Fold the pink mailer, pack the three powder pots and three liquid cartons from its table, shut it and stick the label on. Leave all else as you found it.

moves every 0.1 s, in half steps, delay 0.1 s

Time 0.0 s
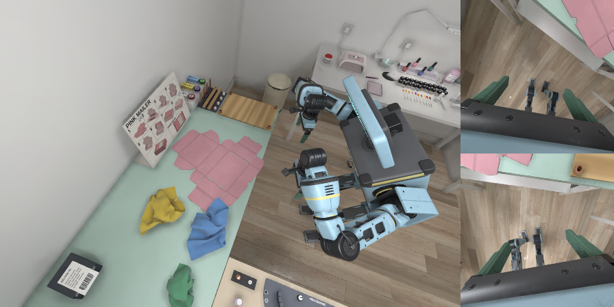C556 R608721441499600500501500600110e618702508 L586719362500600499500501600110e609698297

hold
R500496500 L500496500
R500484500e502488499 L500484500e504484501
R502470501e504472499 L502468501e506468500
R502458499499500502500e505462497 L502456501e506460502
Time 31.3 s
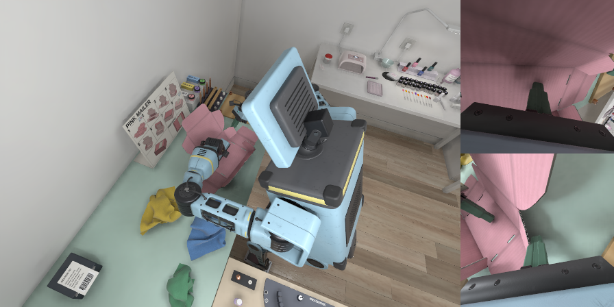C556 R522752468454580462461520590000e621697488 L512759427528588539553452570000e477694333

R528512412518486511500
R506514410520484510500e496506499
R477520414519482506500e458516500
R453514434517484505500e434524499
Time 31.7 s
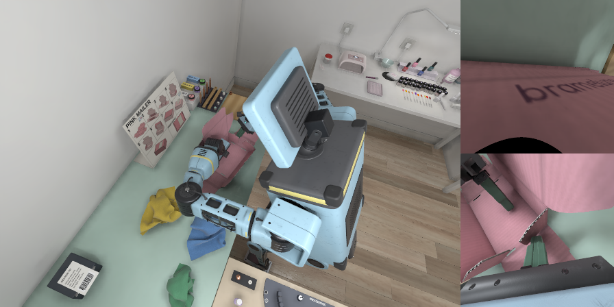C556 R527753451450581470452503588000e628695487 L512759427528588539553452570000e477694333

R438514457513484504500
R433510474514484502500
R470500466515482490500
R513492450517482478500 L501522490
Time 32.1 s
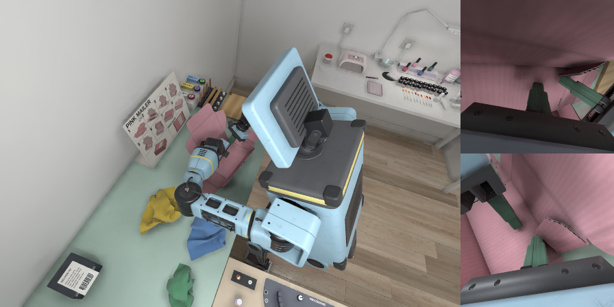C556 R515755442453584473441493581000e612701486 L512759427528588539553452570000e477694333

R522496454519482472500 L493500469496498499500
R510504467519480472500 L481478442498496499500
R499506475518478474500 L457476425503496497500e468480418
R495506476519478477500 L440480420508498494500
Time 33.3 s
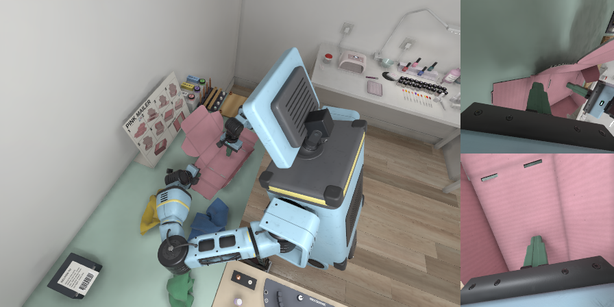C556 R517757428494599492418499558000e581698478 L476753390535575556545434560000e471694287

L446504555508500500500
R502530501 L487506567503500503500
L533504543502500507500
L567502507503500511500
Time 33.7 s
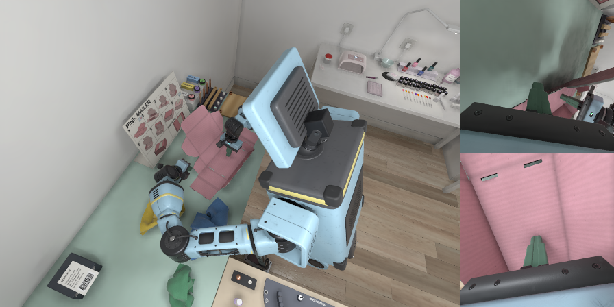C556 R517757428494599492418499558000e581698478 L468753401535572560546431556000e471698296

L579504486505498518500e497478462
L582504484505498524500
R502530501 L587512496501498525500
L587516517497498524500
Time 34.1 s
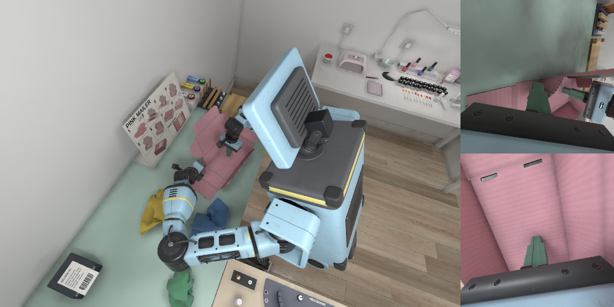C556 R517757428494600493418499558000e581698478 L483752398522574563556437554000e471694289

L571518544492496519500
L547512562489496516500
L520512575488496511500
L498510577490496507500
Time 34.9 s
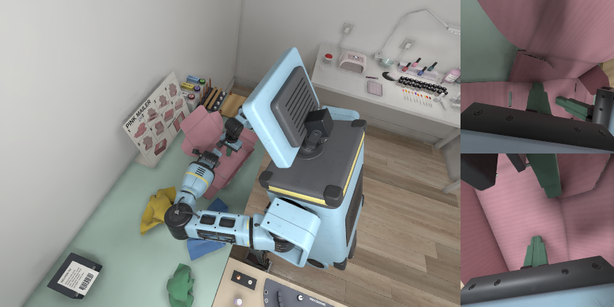C556 R517757428494599492418499558000e581698478 L496756416508583556563453562000e472695314

hold
hold
hold
L495504503
hold
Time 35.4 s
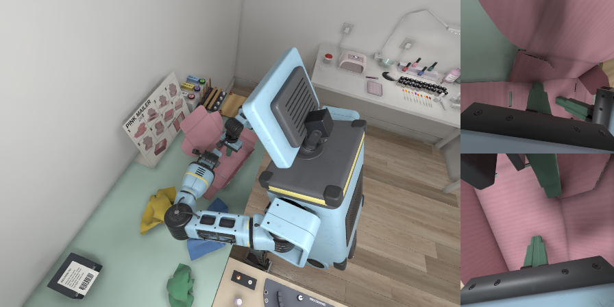C556 R517757428494599492418499558000e581698478 L496756416508583556563453562000e472695313

L495504503
L497504503
hold
L499502489502500499500
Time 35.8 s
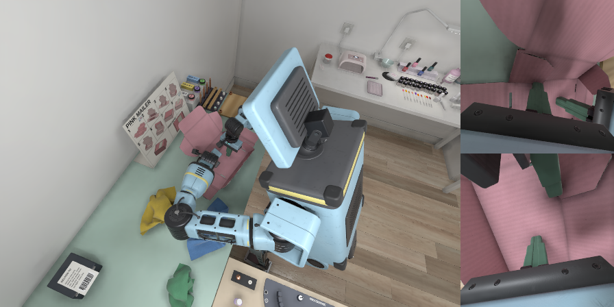C556 R517757428494599492418499558000e581698478 L496756416508583556563452562000e472695313

L502498451506502495500e492494443
L500492415508502494500e489490403
L488488399506502493500e493484388
L483490395498502493500
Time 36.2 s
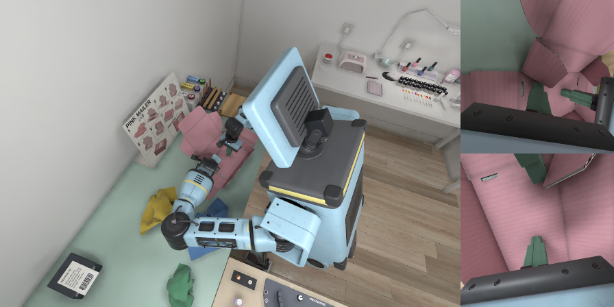C556 R517757428494599492418499558000e581698478 L496755406510580559562449560000e470694302

L492492393486500490500
L509496392477500485500
L521498392473500484500
L538500401471498485500e510474445
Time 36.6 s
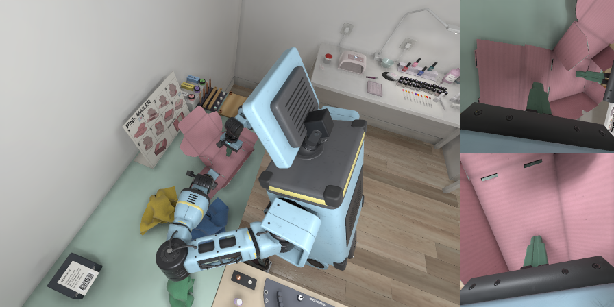C556 R517757428494599492418499558000e581698478 L496753383516583553558449563000e472689281

L568502430475498486500e503486482
L579502473480500490500
L548504522485502494500
L505504560490500497500
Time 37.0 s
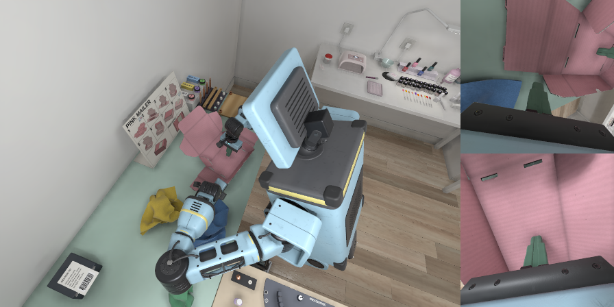C556 R517757428494600492418499558000e581698478 L509753368524589539552455572000e473687276

L476504574494500500500
L464504579496502501500
L477510587495502503500
L496514591493500504500e497502601
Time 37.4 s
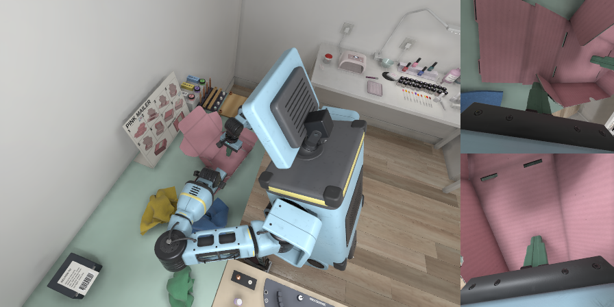C556 R517757428494600493418499558000e581698478 L505752381524591534552459574000e469687291

L521516583e504502599
L543512565498500501500
L563512539
L553508518
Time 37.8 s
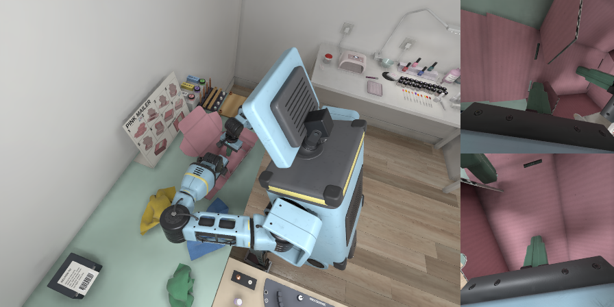C556 R517757428494599492418499558000e581698478 L510755397523593530553463576000e470688311

L489500495499500502500
L428492475497500503500
L407488454492500506500e486470440
L414486437487500509500e490464443
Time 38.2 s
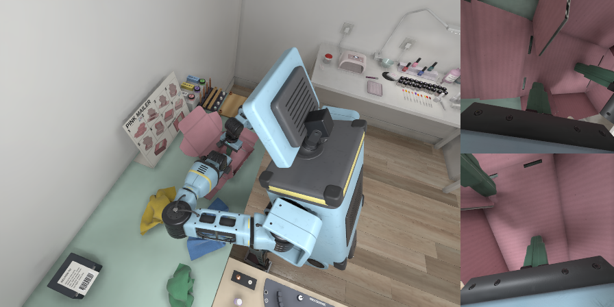C556 R517757428494599492418499558000e581698478 L509755397521593529554464576000e470688311

L423486429481500513500e493462452
L425486428474500517500
L427486429471500521500
L427486429471500521500
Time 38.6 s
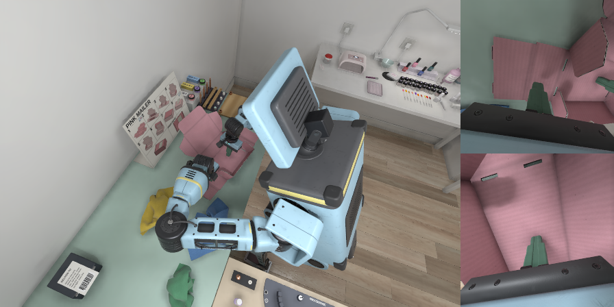C556 R517757428494600492418499558000e581698478 L492752382512598516556480580000e468680300

L431486430473500519500
L440486441477500516500e501470484
L463492464485500510500
L483498487493500504500
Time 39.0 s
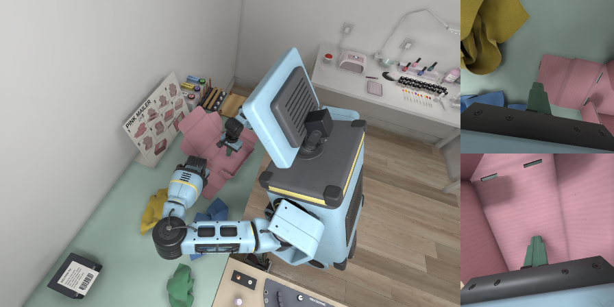C556 R517757428494600492418499558000e581698478 L479748366499600497558503582000e468674295

L494502498
hold
hold
hold
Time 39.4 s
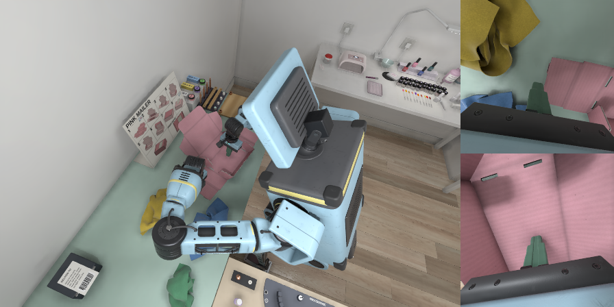C556 R517757428494599492418499558000e581698478 L477748365497600494558507582000e468673295

L498502501
hold
L502528501
L507562498500496500500
L505568497
L500548500
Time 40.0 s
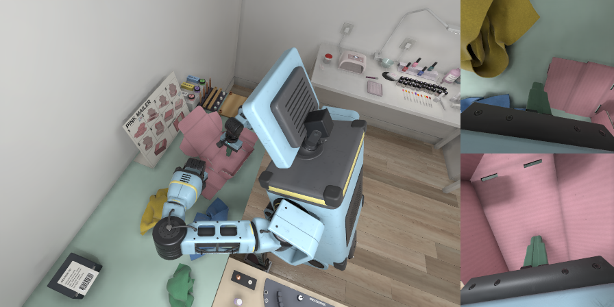C556 R517757428494599492418499558000e581698478 L478754364497600494557507582000e468676295

L498524501
hold
hold
L504506509502500499500
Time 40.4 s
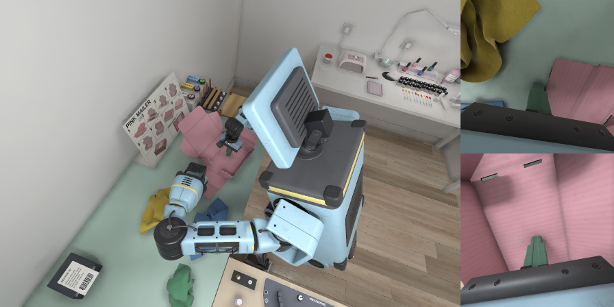C556 R517757428494599492418499558000e581698478 L478760364496600494556507583000e468680296

L509506517503500497500
L511504518504502495500
L506502514503502497500
L502494507506500495500
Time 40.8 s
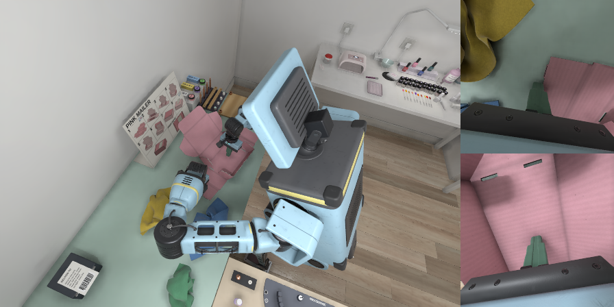C556 R517757428494600492418499558000e581698478 L479760366498600496556505582000e468680297

L502482509508500494500e500486485
L505472510508500494500
L506470514
L509470519506502495500
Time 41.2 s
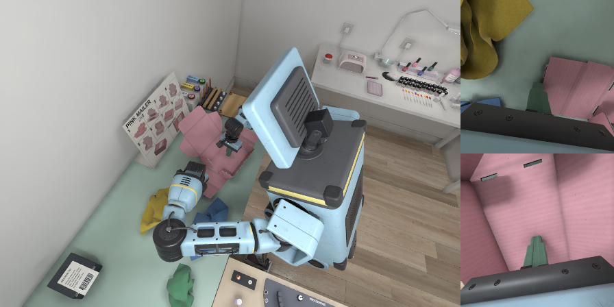C556 R517757428494600492418499558000e581698478 L480755366500600500556500583000e468678294

L512468524510502493500
L513468533513500491500
L515472540515500490500
L518484551528500481500
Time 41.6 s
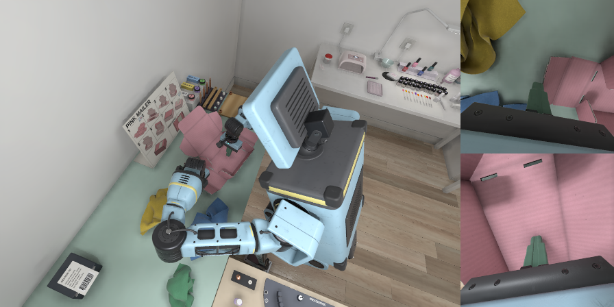C556 R517757428494600493418499558000e581698478 L482748370505600505556493583000e468676293

L521496556539500472500
L519496549543500469500e506532460
L514492537539500472500
L485502495
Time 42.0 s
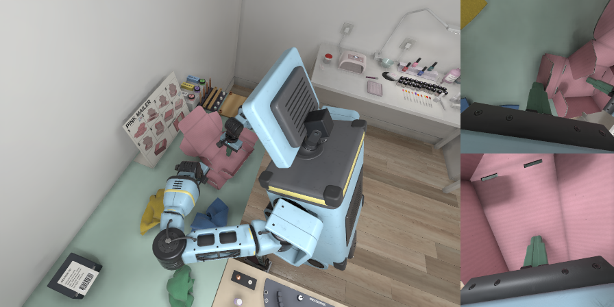C556 R517757428494600492418499558000e581698478 L486746380523592532552461576000e469681289

R502528501 L456518450
R502516501 L450536435497500503500
R502504501 L458544446492500506500
R502496501 L474534467493500504500
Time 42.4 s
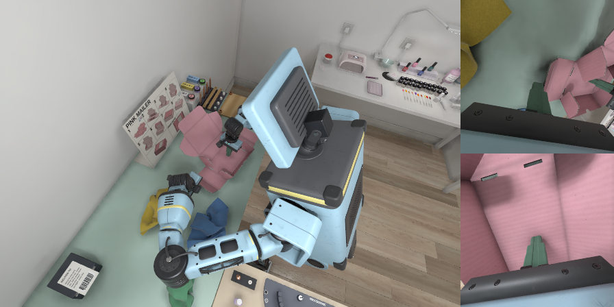C556 R517757428494600492418500558000e581698478 L478751370525590535551457574000e472684277

R502490501 L489518486
hold
R500496500 L501502498
hold
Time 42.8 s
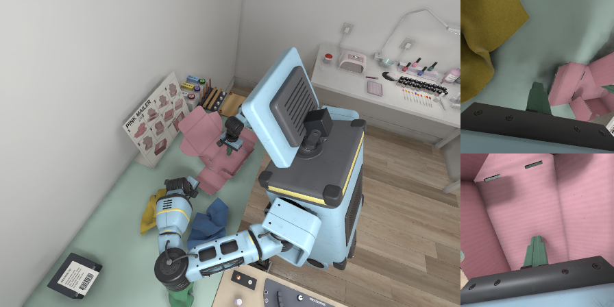C556 R517756428494599491418500558000e581698478 L476754367524591533551459575000e473685275

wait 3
R500502500
L502500499
hold
L502500499
hold
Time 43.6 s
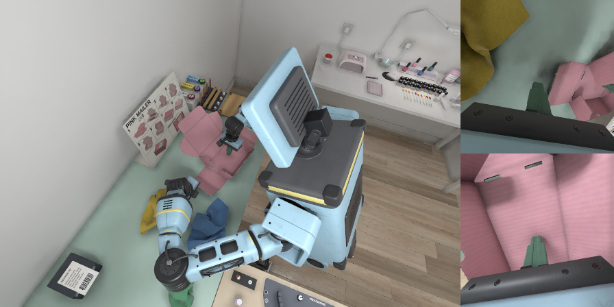C556 R517756428494599491418500558000e581698478 L476754367524591533551459575000e473685275

L500500500
R501484502502500499540
R503444511505498497540e494462507
R506412521507498496540e495444511
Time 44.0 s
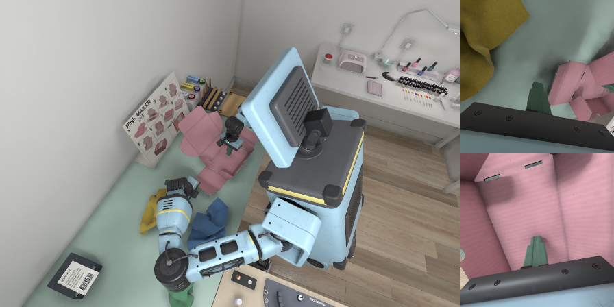C556 R517755428494600492418500558000e581697478 L477754367524591533551459576000e473685275

R516402530510500493540e500442513
R523416542507500490540e511452514
R530446563501502488540e532466520
R531480572498504487540 Le498490499
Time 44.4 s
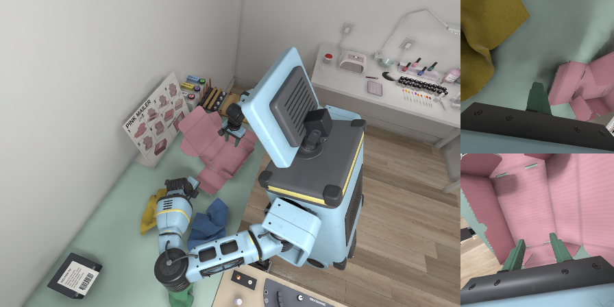C556 R520735434499600498418500557057e582685481 L477754367524591533551459575000e473685275

R526514562495502488539
R515534540496502493500
R507536519
R506524502
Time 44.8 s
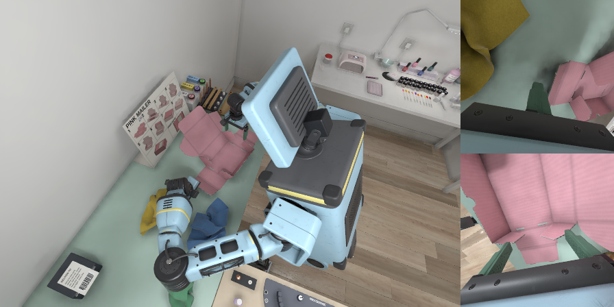C556 R525736447507600495420508559110e590685485 L477754367524591533551459576000e472684275

R514510489501500502500
R526508483501500502500
R529508479
R527510481500500500500
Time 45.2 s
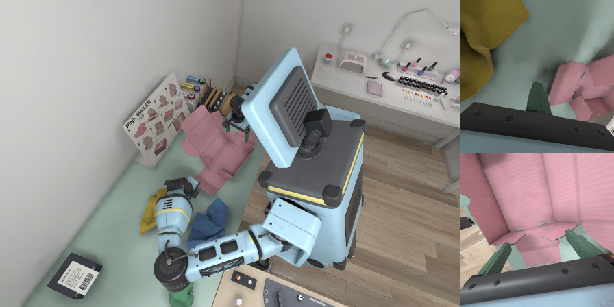C556 R528738446504600496420506559110e592686485 L477754367524591533551459575000e472684275

R514514489503500503500
R506514495505500506500
R503512497503500503500
hold
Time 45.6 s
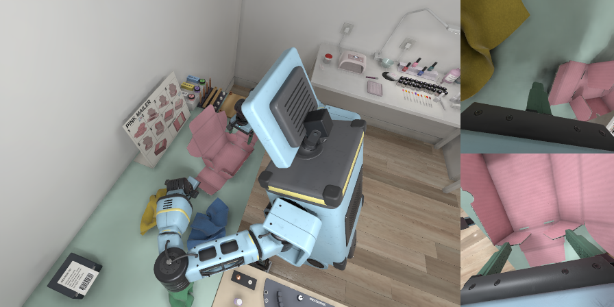C556 R531739444500600500420500560110e595687486 L477754367524591533551459575000e472684275

hold
R499516498498496499460
R495524494498494499460 L501500502
R496530493498496499460 L508496517497500503500
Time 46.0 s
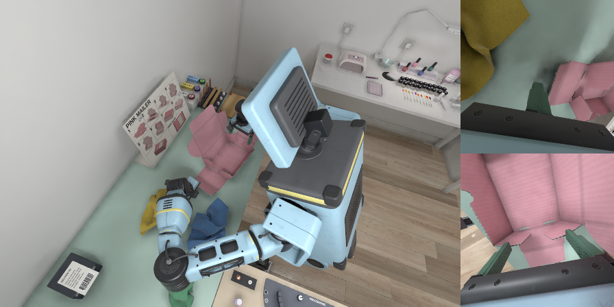C556 R531740444500600500419500559106e595687486 L477754367524591533551459575000e472684275

R496534493499498498460 L516490532494502505500
R497534497 L520476537495502503500
R499530498 L521464535
R499526498 L525470536506500495500
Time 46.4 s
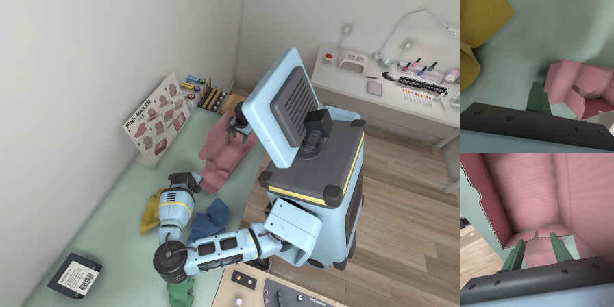C556 R530742443500600500418500557049e593688485 L480751372522593531553462576000e471683281

R500526500498500499500 L525484536511500491500
R500526500 L518498530514500487500
L512506522516500488500
L502520513518498489500
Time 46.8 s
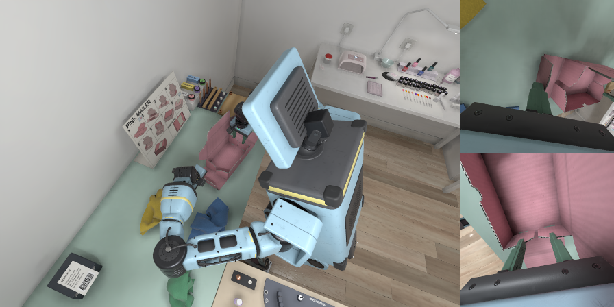C556 R530742442499600500418499557049e594688485 L485747379527589537551455573000e470684284

L496532507518500489500
L495542503511500491500
L499536504503500497500
L505504510495500503500e495490515
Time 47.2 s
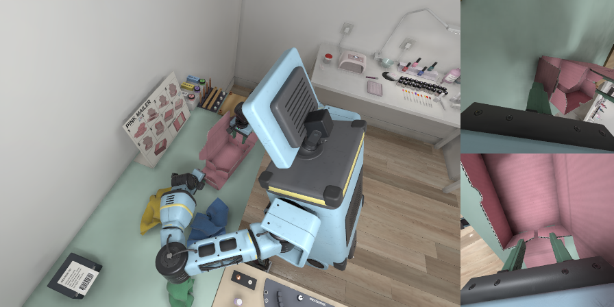C556 R530742442499600500418499557049e594689485 L485753380533582547546443568000e472690280

L511468518490500507500
L519450528487500515500
L521452533487500517500
L517466528490500514500
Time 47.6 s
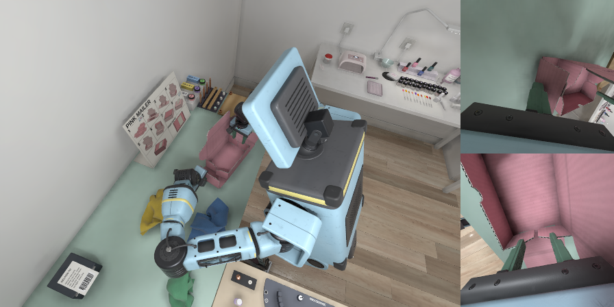C556 R530742442499600500418499557050e594688485 L487748383528586542549450571000e470686285

L508482515
L502494507
hold
hold
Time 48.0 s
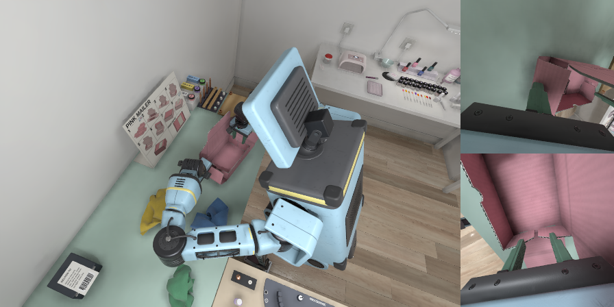C556 R530742442499600500418500557049e593688485 L489743387523590538552456573000e469682291

L501506504510500493540
L501512504521500485540
L501520504526500483540
L506524508523500486532
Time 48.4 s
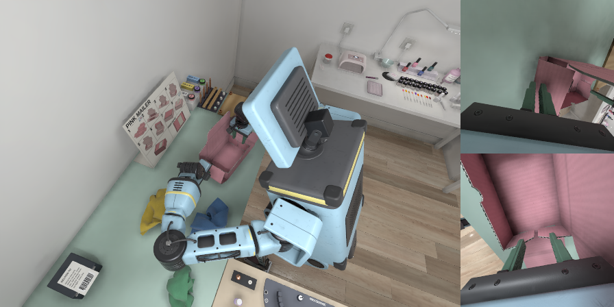C556 R530742442499600500418499557049e594688485 L489744387527585545550448570016e470685287

L514514517515500498500
L522500525505500512500e494488519
L529492536494500519500e488476549
L530488540489500522500e488476561
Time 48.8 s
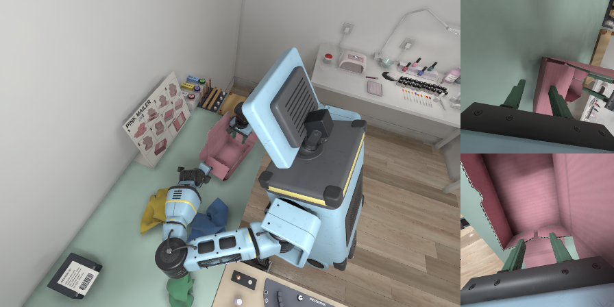C556 R530742442499600500418499557049e594688485 L491746390528579555549439563048e471688285

L519494528494498515500e493484544
Le499494518
L498504501498500501500
hold
